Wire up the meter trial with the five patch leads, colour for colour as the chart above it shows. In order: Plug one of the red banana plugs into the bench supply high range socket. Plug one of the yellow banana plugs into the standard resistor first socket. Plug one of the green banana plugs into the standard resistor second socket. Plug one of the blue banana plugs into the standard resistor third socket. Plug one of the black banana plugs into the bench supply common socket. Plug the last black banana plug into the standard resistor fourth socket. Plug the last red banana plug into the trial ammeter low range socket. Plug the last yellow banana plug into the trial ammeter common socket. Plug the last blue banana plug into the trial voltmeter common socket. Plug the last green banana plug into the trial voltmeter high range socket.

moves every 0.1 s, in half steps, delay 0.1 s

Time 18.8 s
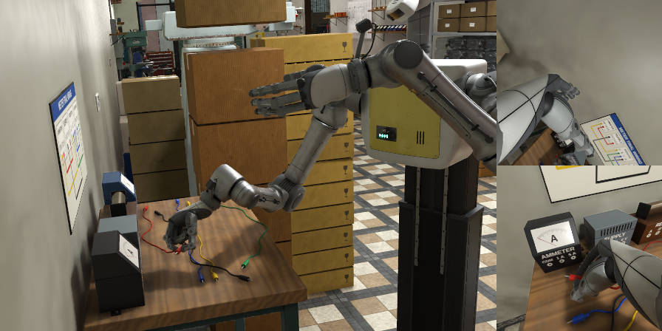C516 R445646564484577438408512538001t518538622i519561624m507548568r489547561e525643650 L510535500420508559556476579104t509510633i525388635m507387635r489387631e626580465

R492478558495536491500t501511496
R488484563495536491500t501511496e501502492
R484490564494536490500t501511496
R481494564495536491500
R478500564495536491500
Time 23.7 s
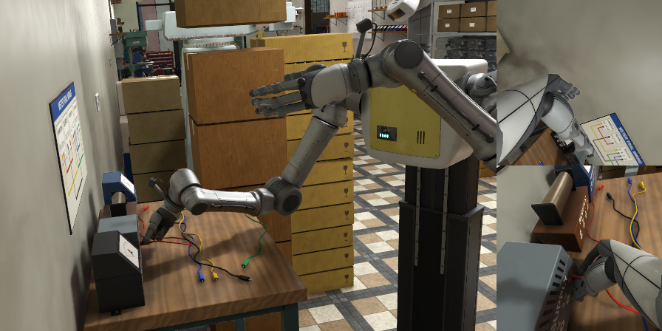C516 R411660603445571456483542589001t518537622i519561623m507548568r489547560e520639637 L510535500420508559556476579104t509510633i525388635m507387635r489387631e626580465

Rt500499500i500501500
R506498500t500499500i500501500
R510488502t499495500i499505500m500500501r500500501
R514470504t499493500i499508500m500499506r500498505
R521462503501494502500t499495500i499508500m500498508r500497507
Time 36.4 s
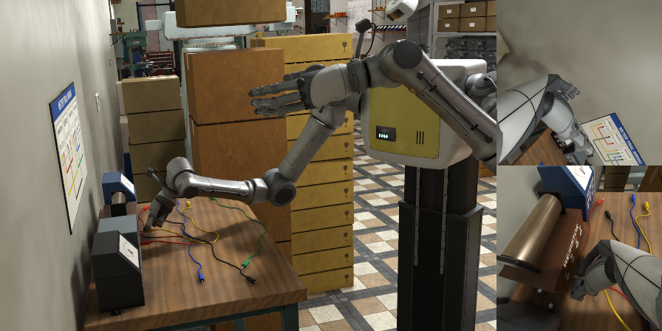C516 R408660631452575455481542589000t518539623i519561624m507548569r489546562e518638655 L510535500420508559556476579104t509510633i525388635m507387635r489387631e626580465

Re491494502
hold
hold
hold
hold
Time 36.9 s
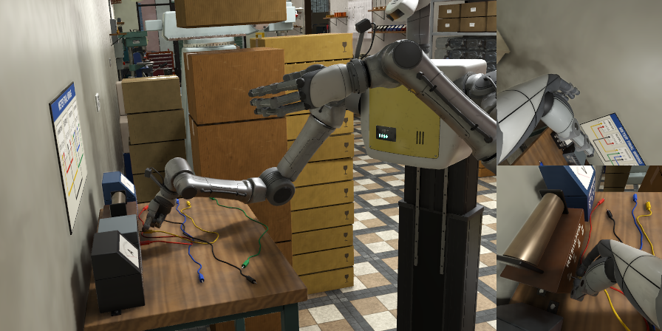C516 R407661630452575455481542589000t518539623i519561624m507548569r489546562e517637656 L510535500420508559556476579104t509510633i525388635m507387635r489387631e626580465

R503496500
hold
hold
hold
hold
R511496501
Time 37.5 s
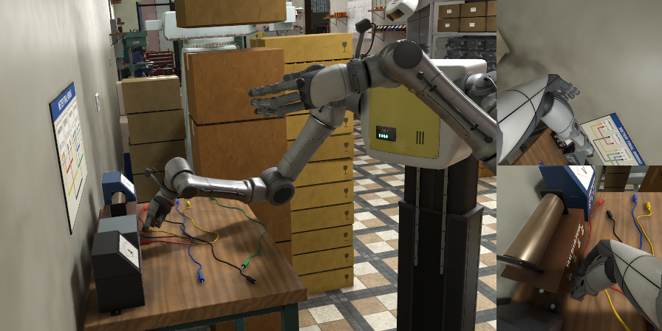C516 R407661630452575455481542589000t518539623i519561624m507548569r489546562e517637656 L510535500420508559556476579104t509510633i525388635m507387635r489387631e626580465

R520496504
R524498506
R522498504
R514498501
R506498500
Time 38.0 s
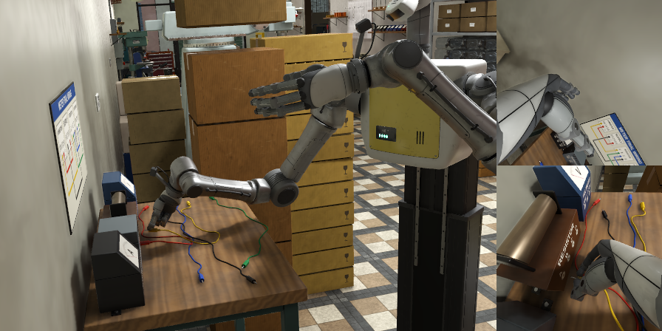C516 R411660631452575455481542589000t518539623i519561624m507548569r489546562e520639657 L510535500420508559556476579104t509510633i525388635m507387635r489387631e626580465

hold
hold
R506496532510496505500
R511496562522494510500
R512500566527494513500
R509502556526494515500
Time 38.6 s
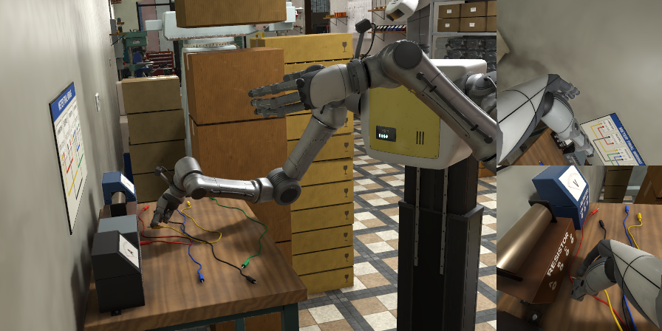C516 R412661642449578463476528593000t518539623i519561624m507548569r489546562e524640665 L510535500420508559556476579104t509510633i525388635m507387635r489387631e626580465

R508506543526496515500t502507497e520500538
R508512530526496515500i501495498
R506516522526494515500
R506516513523494514500
R505516506515498508500i501494497
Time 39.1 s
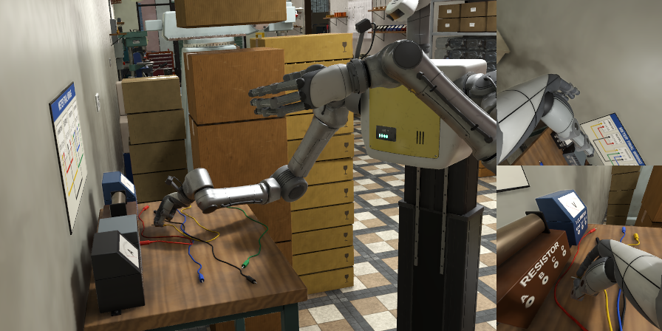C516 R413665650439577480469501595000t518539623i519561624m507548569r489546562e530641673 L510535500420508559556476579104t509510633i525388635m507387635r489387631e626580465

R504514502
R503510500
R503504500
R503500500
hold
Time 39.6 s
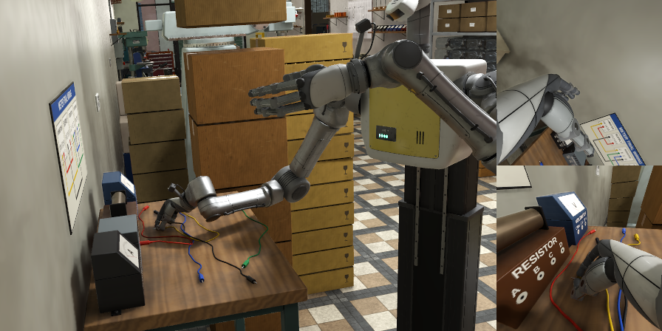C516 R413667651439577481469500595000t518539623i519561624m507548569r489546562e531641673 L510535500420508559556476579104t509510633i525388635m507387635r489387631e626580465

hold
Rt501503499i501497499
Rt500501500i500499500
R503494500t500499500i500501500
hold
R501494502t500498500i500502500
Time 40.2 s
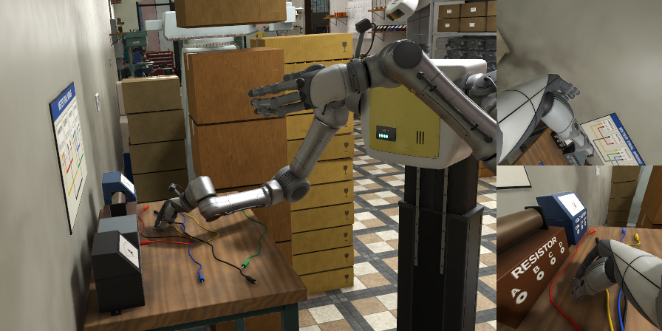C516 R413667651439577480469500595000t518539623i519562624m507548569r489546562e531641673 L510535500420508559556476579104t509510633i525388635m507387635r489387631e626580465

R500492500t500498500
R502482499t499495500i499505500
R507474499t499493499i499507499m500499505r500498505
R536472498t499495499m500500506r500499506e517504514
R560478496m499500507r500499506e535510520
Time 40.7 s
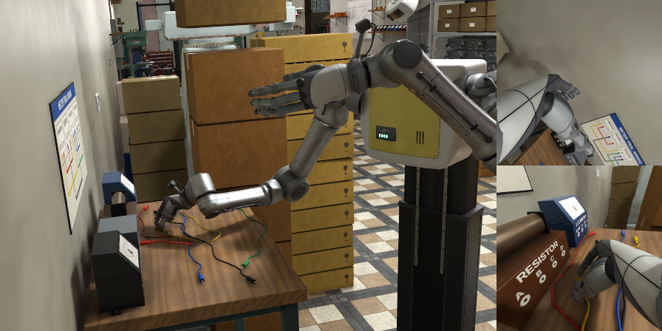C516 R414663650439577480469500595009t517532622i518569624m507548572r489544564e532641674 L509535500420508559556476579104t509510633i525388635m507387635r489387631e626580465

R547486496m499500506r500499505
Rm500499505
Rm500500502
Rm500500502r500500501
Rm500500501
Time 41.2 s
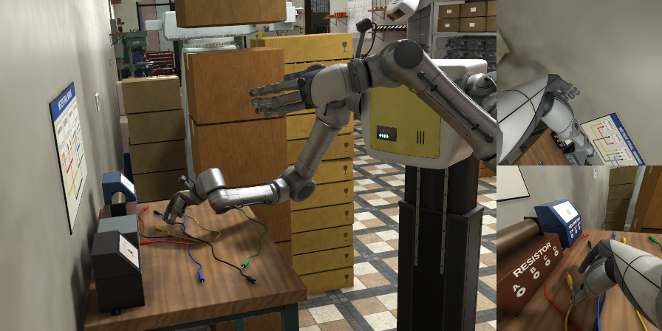C516 R421661650439577481469500595012t517531622i518571623m507547579r489543571e536642676 L509535500420508559556476579104t509510633i525388635m507387635r489387631e626580465

hold
R502496496498508501500
R498496486498522501500
R494494478500532500500
R493494477502534499500
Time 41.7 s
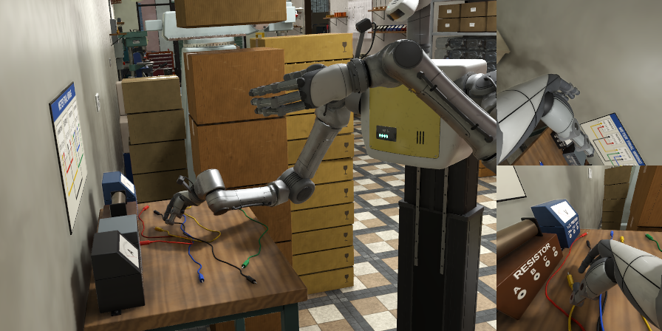C516 R421661648437576486480501598011t516531622i518571623m507547580r489543571e533644667 L510534500420508559556476579104t509510633i525388635m507387635r489387631e626580465

R493494480500534500500
R496496483500536500500
R497496487500536500500
R497498487500536500500e459484440
R497500487501536502500e462482438
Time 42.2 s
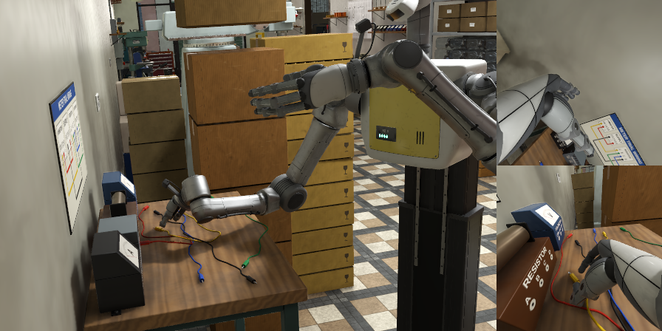C516 R419660644436577508512501599011t516531622i518571623m507547580r489543571e523642650 L510535500420508559556476579104t509510633i525388635m507387635r489387631e626580465

R496500490501534502500e467482425
R498500491500534500500e470478420
R499502493500536500500e467474422
R502502496500526500500
R503500497500512500500
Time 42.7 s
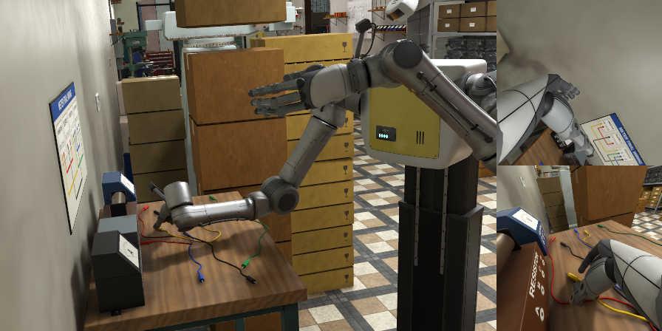C516 R418661643442576528543500590011t516531622i518571623m507547580r489543571e516637632 L510535500420508559556476579104t509510633i525388635m507387635r489387631e626580465

hold
hold
hold
R490512522500508500500e488486476
R480524538500514500500e475476474
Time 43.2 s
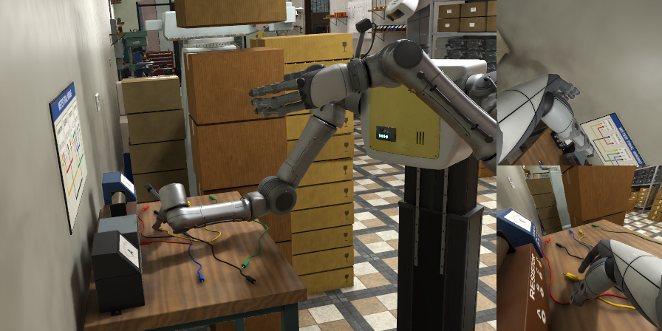C516 R418661643443576530547500588011t516531622i518571623m507547580r489543571e515636630 L510535500420508559556476579104t509510633i525388635m507387635r489387631e626580465

R485528529500510500500
R493524517500504500500
R501518507
R504510502
R504504499
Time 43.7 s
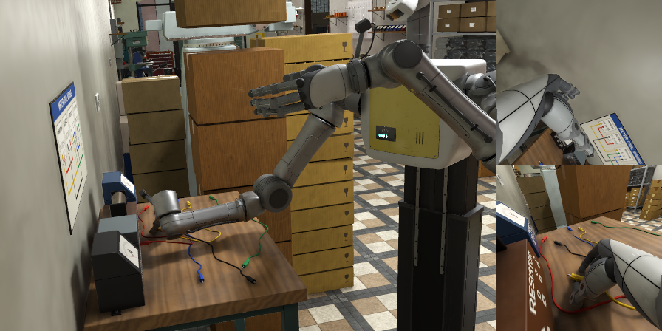C516 R415668649445577534552500585011t516531622i518571623m507547580r489543571e513633629 L510535500420508559556476579104t509510633i525388635m507387635r489387631e626580465

R502500499
hold
hold
Rt500499501
Rt500501501i500498500
Rt500504501i500496501
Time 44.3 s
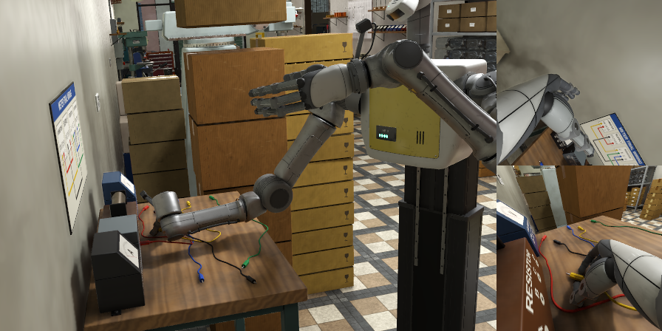C516 R415669649445576534552500585010t517532622i518570623m507547580r489543571e513633629 L510535500420508559556476579104t509510633i525388635m507387635r489387631e626580465

Ri500496500
Rt501505500i501495500
Rt501505500i501495500
Rt501505500i501495500
Rt501505500i500497500
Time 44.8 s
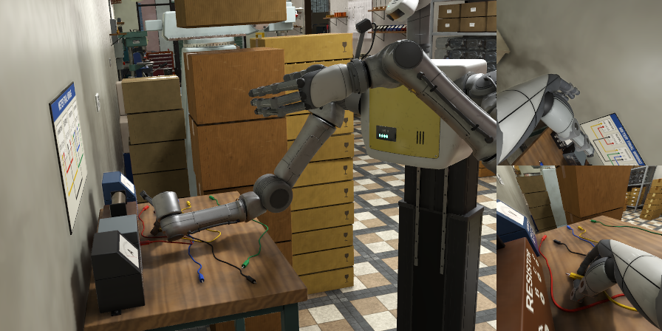C516 R415669648445577534552500585001t518538622i519564624m507547580r489543571e513633629 L510535500420508559556476579104t509510633i525388635m507387635r489387631e626580465

Rt500504499i500496498
Rt501508497i501491496m500500497r500501497
Rt501512495i502487494r500500497
Rt501511496m500500496r500500497
Rt501510497i502490496m500500497r500500497
